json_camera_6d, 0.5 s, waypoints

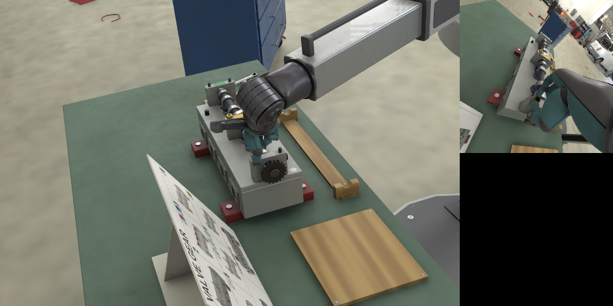R 57 12 1254, 11 83 55, -4 -55 83, 0, tips 18 35 104, 19 61 105, 7 33 70, -7 29 65, -17 31 57. Base. Camera 850, -12 -83 -55
{"arm": {"position": [0.057, 0.012, 1.254], "rotation": [-0.993, 0.110, 0.030, -0.036, -0.554, 0.832], "gripper": 0.000, "thumb": [0.018, 0.035, 0.104], "index": [0.019, 0.061, 0.105], "middle": [0.007, 0.033, 0.070], "ring": [-0.007, 0.029, 0.065], "little": [-0.017, 0.031, 0.057]}, "base": [0.000, 0.000, 0.000]}

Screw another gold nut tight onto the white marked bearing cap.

{"arm": {"position": [0.057, 0.009, 1.255], "rotation": [-0.635, 0.486, -0.601, -0.765, -0.284, 0.578], "gripper": 0.003, "thumb": [0.018, 0.031, 0.104], "index": [0.018, 0.064, 0.105], "middle": [0.007, 0.033, 0.075], "ring": [-0.007, 0.029, 0.068], "little": [-0.017, 0.031, 0.060]}, "base": [0.000, 0.000, 0.000]}
